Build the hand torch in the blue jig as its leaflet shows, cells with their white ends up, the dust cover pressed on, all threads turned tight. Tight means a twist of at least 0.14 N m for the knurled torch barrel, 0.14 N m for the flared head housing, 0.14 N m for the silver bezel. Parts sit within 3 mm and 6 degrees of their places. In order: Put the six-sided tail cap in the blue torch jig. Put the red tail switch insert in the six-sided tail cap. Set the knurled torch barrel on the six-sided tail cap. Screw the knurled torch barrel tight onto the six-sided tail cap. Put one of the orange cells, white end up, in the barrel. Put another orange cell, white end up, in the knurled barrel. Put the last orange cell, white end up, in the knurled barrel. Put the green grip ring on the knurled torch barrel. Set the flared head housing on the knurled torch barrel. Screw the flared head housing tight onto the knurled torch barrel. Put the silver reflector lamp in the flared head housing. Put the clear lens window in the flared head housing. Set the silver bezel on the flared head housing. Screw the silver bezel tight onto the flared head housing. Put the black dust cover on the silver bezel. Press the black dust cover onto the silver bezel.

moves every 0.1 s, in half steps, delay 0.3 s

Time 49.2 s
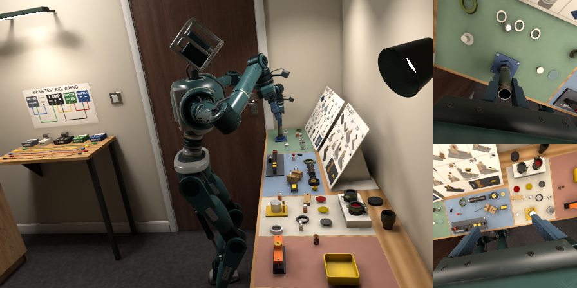C519 R545591571527596496486500401110e493572517 L572654735500600501498501400025e508581771

L501500498500500500509
hold
hold
L499500502500496500500
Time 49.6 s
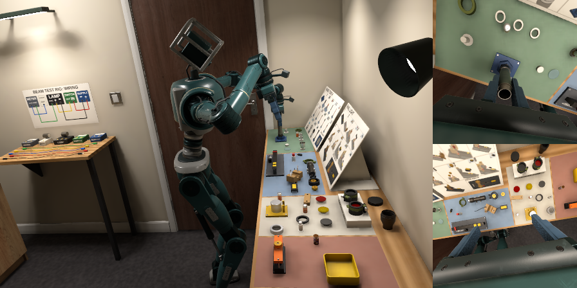C519 R545591571527596496486500401110e493572517 L572654735500600500497500400029e508581771

L499500502500474500500
L500500500500446500500e503492500
L500500500500422500500
L500500500500406500500
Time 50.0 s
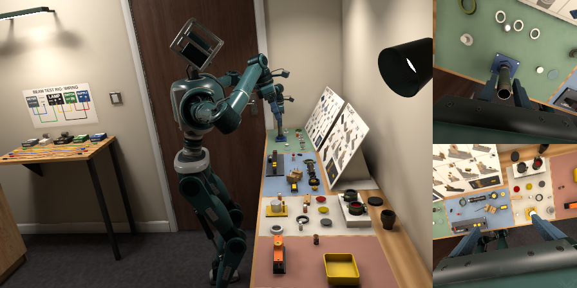C519 R545591571527596496486500401110e493572517 L572654735500600500501500400034e508581771

L499500502500400500500
L500500500500398500500
L500500500500398500500
L500500500500400500500e503494500
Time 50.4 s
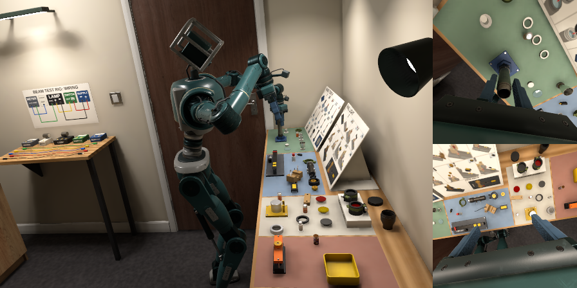C519 R545591571527596496486500401110e493572517 L572654735500600500558500419034e508580771

L500500500500400500500
L500500500500398500500
L500500500502398501500
L500500500502400501500
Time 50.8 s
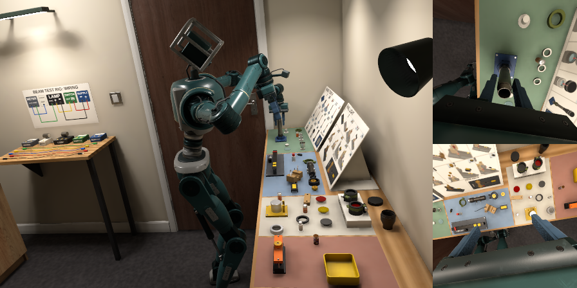C519 R545591571527596496486500401110e493572517 L572654735500600500598500481034e508580771

L500500500501400498500
L500500500501398498500
L500500500500398500500e499496502
L500500500500400500500
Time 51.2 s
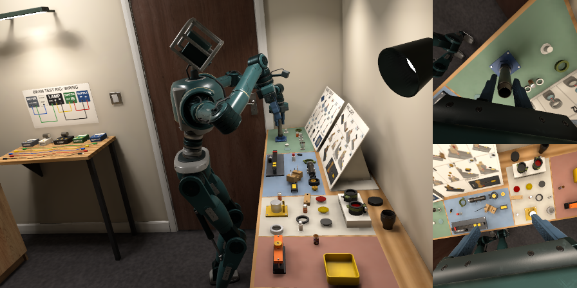C519 R545591571527596496486500401110e493572517 L572654735499600500584501555034e508581771

L500500500500400500500
L500502500500398500500
L500500500500398500500
L500498500502398501500e504494498
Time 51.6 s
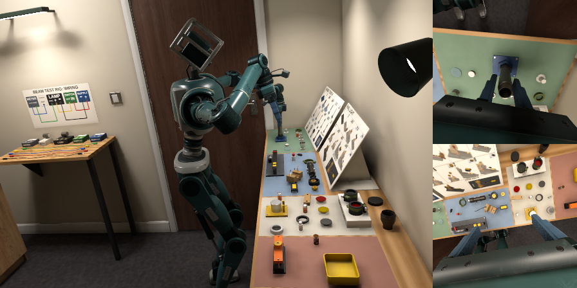C519 R545591571527596496486500401110e493572517 L572654735500600500523500597034e508580771

L500500500502400501500
L501500498501400498500
L500502500501398498500
L500500500500402500500
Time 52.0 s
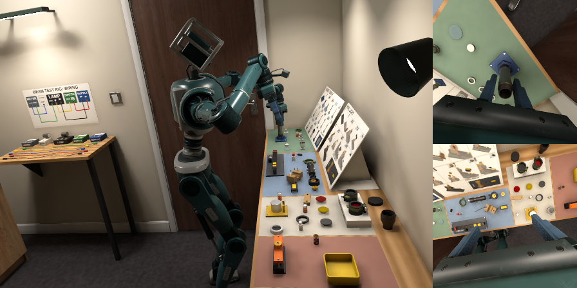C519 R545591571527596496487500401110e493572517 L572654735499600500449500586034e508581771

L500500500500424500500
L500500500500450500500
L499500502500474500500
hold
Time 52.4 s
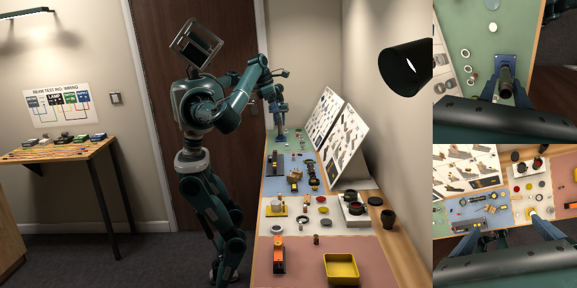C519 R545591571527596496487500401110e493572517 L572654735500600500405500530034e508581771

L500500500
L500500500500500500484
hold
L500500500
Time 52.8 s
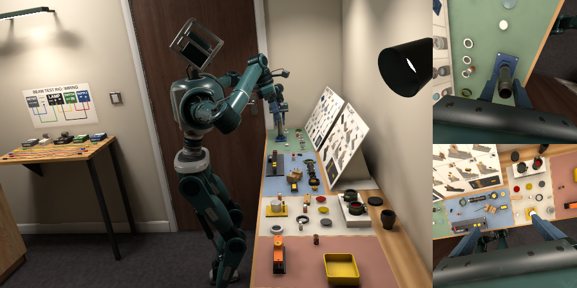C519 R545591571527596496486500401110e493572517 L572654735500600500401500513034e508581771

hold
L500500500500506500500
L500500500500528500491e504494498
L500500500500554500500
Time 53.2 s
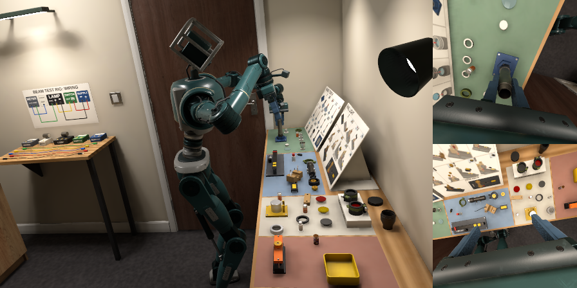C519 R545591571527596496486500401110e493572517 L572654735500600500401500513025e508581771

L500500500500582500500
L500500500500600500500
L500500500500608500500
L500500500500610500500e504498498
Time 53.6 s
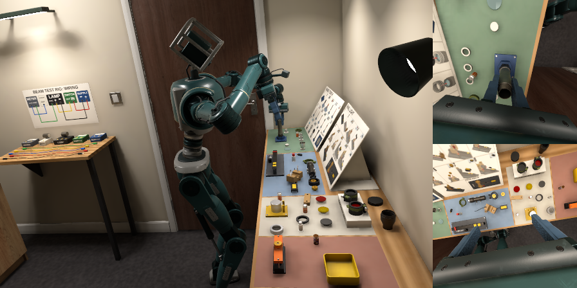C519 R545591571527596496486500401110e493572517 L572654735500600500409500541025e508581771

L500500500500610500500
L500500500500610500500
L500500500500610500500
L500500500500608500500e503492500
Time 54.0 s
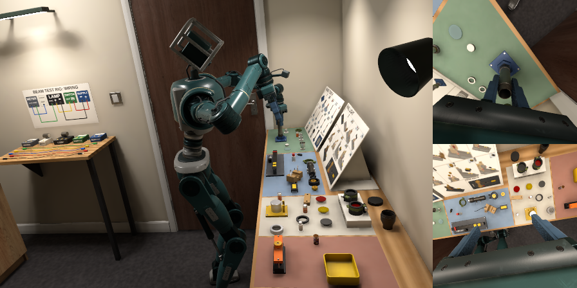C519 R545591571527596496486500401110e493572517 L572654735500600500467500594025e508581771

L500500500500608500500
L501500498500610500500
L501500498500610500500
L500500500499610502500
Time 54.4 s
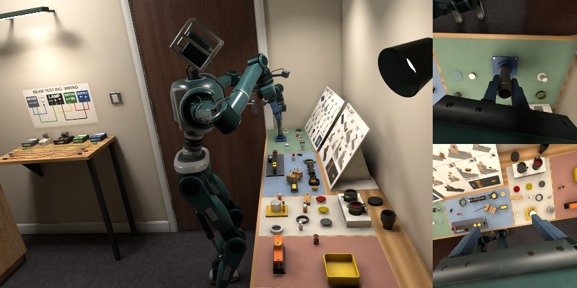C519 R545591571527596496486500401110e493572517 L572654735500600500546500589025e508580771

L500500500499610502500
L500500500498610499500
L500500500498610499500e499496502
L501500498500610500500
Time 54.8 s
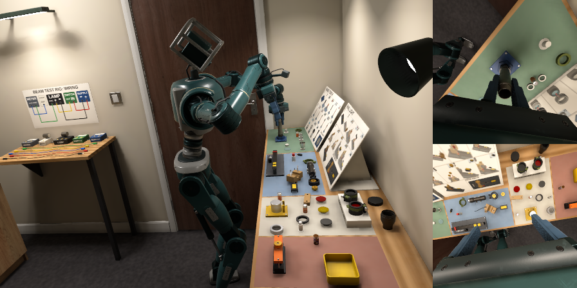C519 R545591571527596496487500401110e493572517 L572654735499600500597500526025e508581771

L501500498500610500500
L501500498499610502500
L500500500499610502500
L500500500498606499500e503494500
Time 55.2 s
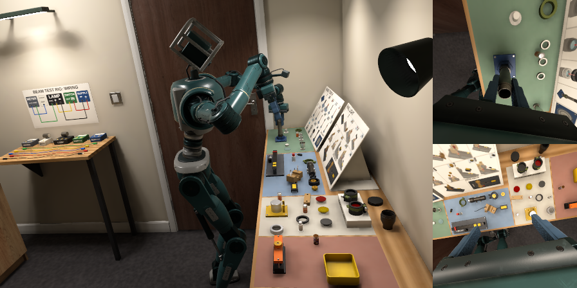C519 R545591571527596496487500401110e493572517 L572654735500600501584500446025e508580771

L500500500498588499500
L501500498500566500500
L501500498500538500500
hold
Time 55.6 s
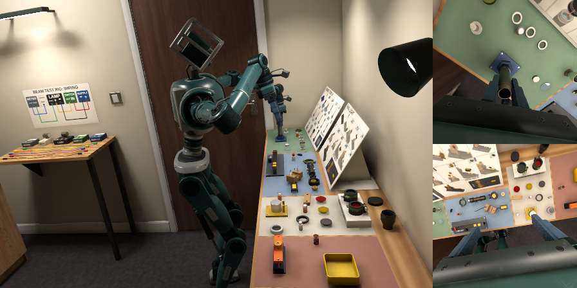C519 R545591571527596496487500401110e493572517 L572654735500600500520500402025e508580771

hold
hold
L500500500500500500510
L500500500500500500509
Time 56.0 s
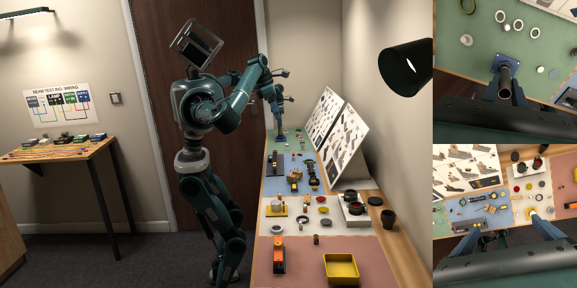C519 R545591571527596496486500401110e493572517 L572654735500600501497501400025e508580771

hold
hold
L500500500498484499500
L500500500500458500500
L500500500500432500500
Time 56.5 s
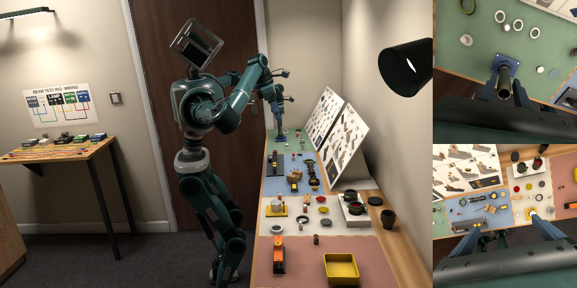C519 R545591571527596496486500401110e493572517 L572654735500600501497501400034e508580771

L500500500500412500500
L500502500500400500500
L500502500500394500500e499496502
L500500500500394500500
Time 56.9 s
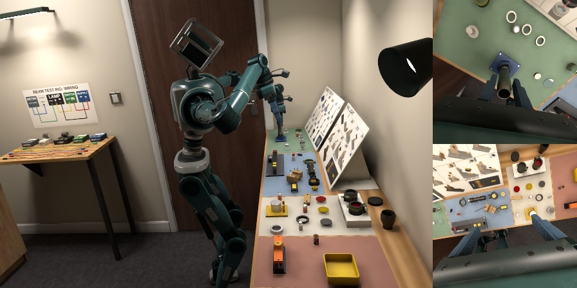C519 R545591571527596496486500401110e493572517 L572654735500600500526500403034e508580771

L500498500500396500500
L500500500500396500500
L500500500500394500500
L500500500501394498500e499496502
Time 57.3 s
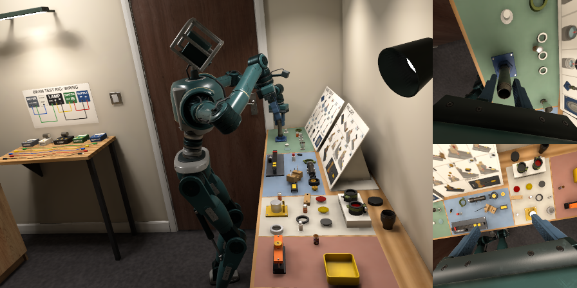C519 R545591571527596496486500401110e493572517 L572654735500600500586500449034e508580771

L500500500501394498500
L500500500500394500500
L500500500500394500500
L500500500500394500500
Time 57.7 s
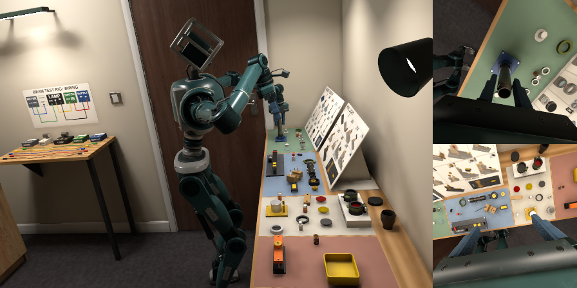C519 R545591571527596496486500401110e493572517 L572654735500600500597500526034e508581771

L500500500500396500500e503492500
L500500500500396500500
L500498500500394500500
L500500500502394501500
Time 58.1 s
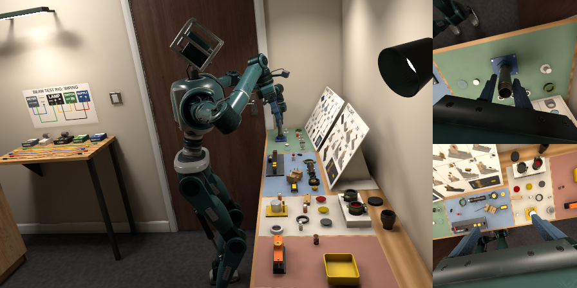C519 R545591571527596496486500401110e493572517 L572654735500600500549500587034e508581771

L500500500502394501500
L500502500500394500500
L500500500501394498500
L500500500501396498500e499494502
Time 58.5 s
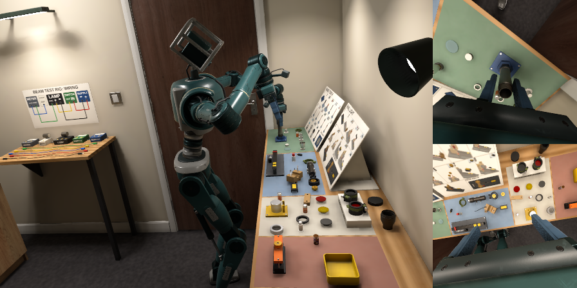C519 R545591571527596496487500401110e493572517 L572654735500600500472500596034e508581771

L500500500500396500500
L500500500500408500500
L500500500500434500500
L500500500500462500500
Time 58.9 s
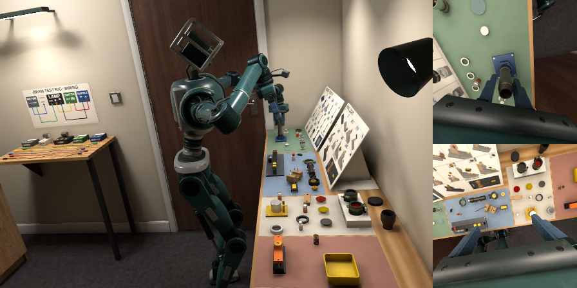C519 R545591571527596496487500401110e493572517 L572655735500600500412500547034e508581771

L500500500500484500500
hold
hold
L500500500500502500484
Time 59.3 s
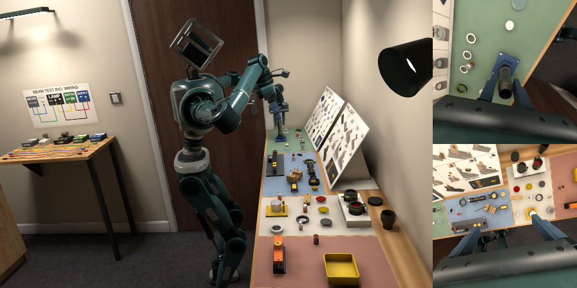C519 R545591571527596496487500401110e493572517 L572654735500600500400500497034e508581771

hold
hold
hold
L500500500500514500500
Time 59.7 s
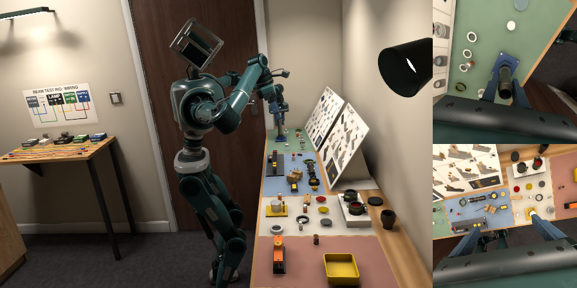C519 R545591571527596496486500401110e493572517 L572654735500600500400500496025e508581771

L500500500500540500492
L500500500500566500500
L500500500500588500500
L500500500500598500500e504494498
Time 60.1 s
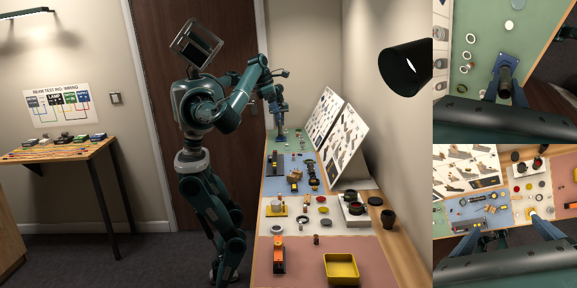C519 R545591571527596496486500401110e493572517 L572654735500600500400500504025e508581771

L500500500500602500500
L500500500500602500500
L500500500500602500500
L500500500500602500500
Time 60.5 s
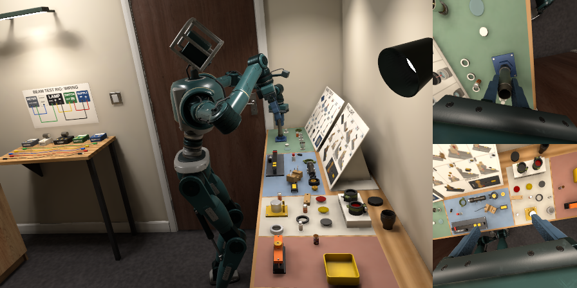C519 R545591571527596496487500401110e493572517 L572655735500600500424500565025e508581771

L500500500500602500500
L502500501500602500500e504496498
L502500501499602502500
L501500498500602500500
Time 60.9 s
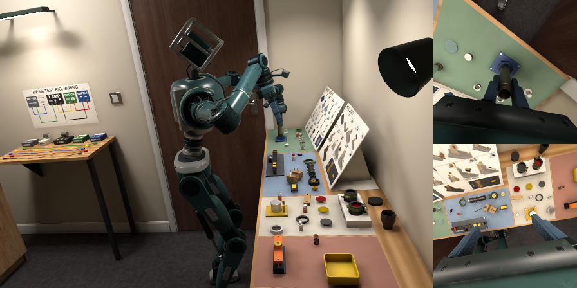C519 R545591571527596496487500401110e493572517 L572655735500600500491500600025e508581771

L501500498498604499500
L500500500498604499500
L500500500498602499500e499496502
L501500498500602500500
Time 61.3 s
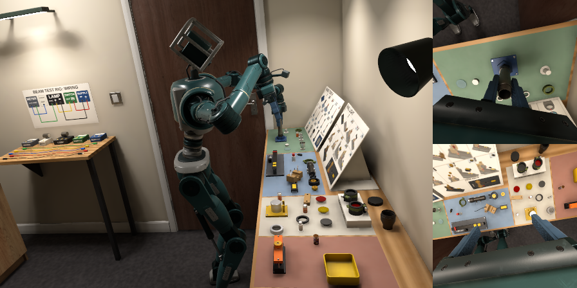C519 R545591571527596496486500401110e493572517 L572655735500600501563500578025e508581771

L501500498500602500500
L501500498497602500500
L501500498497602500500
L501500498498602499500e499496502
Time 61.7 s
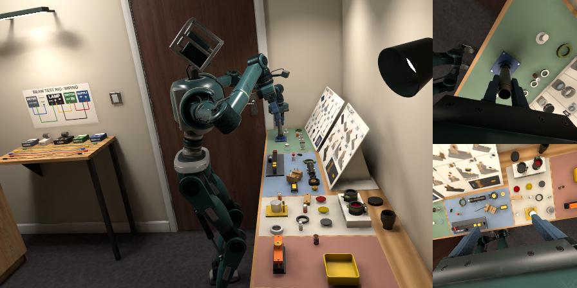C519 R545591571527596496486500401110e493572517 L572655735500600501599500512025e508580771

L501500498498602499500
L501500498500596500500
L501500498500584500500
L500500500497570500500
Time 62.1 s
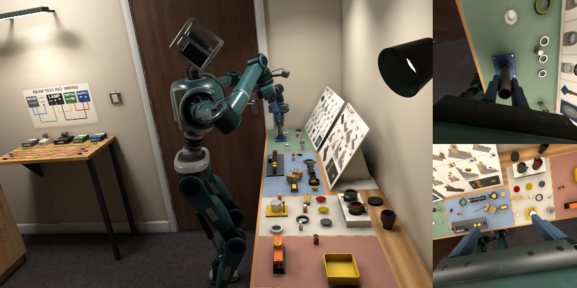C519 R545591571527596496487500401110e493572517 L572655735500600500580500440025e508581771

L500500500497556500500
L500500500500540500500
L501500498500528500500
L498500499500518500500
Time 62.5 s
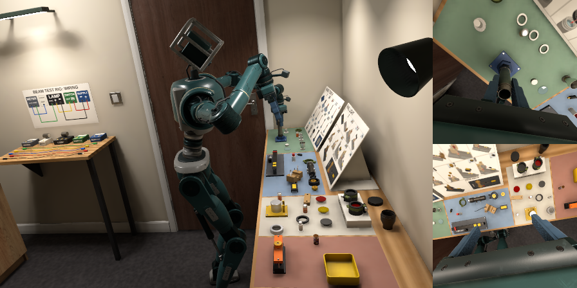C519 R545591571527596496486500401110e493572517 L572655735500600500533500406025e508581771

hold
hold
L500500500500510500500
L500500500500516500500
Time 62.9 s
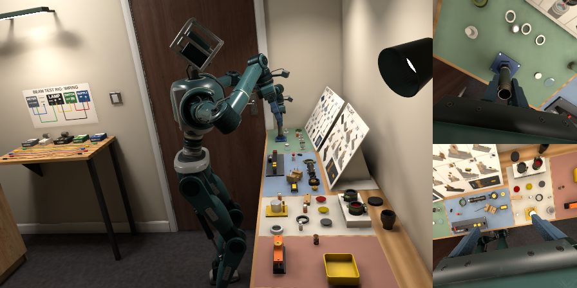C519 R545591571527596496486500401110e493572517 L572655735500600500516500401025e508581771

hold
L500500500500504500500
hold
hold
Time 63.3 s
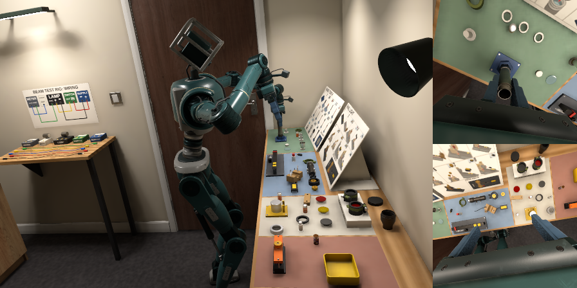C519 R545591571527596496486500401110e493572517 L572655735500600500509500400025e508581771

L500500500500508500500
L500500500500514500500e503490500
L500500500500516500500
L500500500500516500500
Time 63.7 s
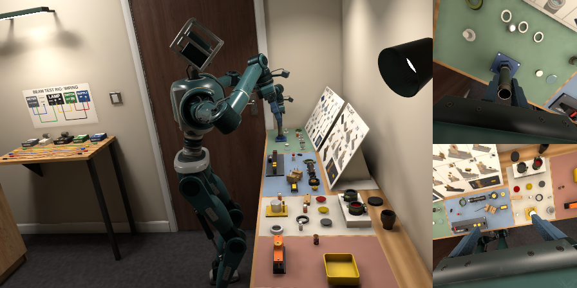C519 R545591571527596496486500401110e493572517 L572655735500600500508500400025e508581771

L500500500500510500500
L500500500500504500500
hold
hold
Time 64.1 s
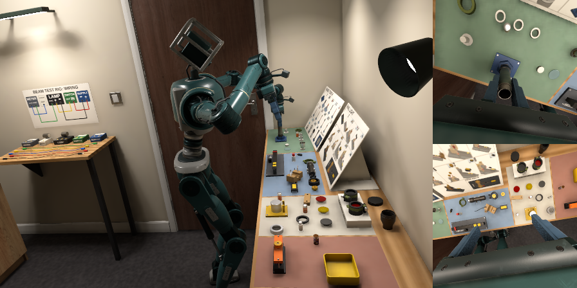C519 R545591571527596496486500401110e493572517 L572655735500600500497500400025e508580771

L500500500500502500512
hold
hold
hold
hold
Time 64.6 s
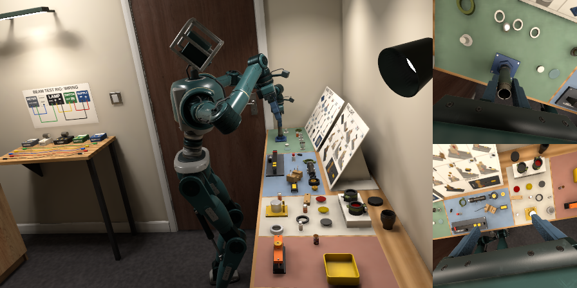C519 R545591571527596496486500401110e493572517 L572655735500600500496500400032e508580771

hold
L500472500
L501444498
L501436498498498499500
L504446501497496500500
L523466507499492502500
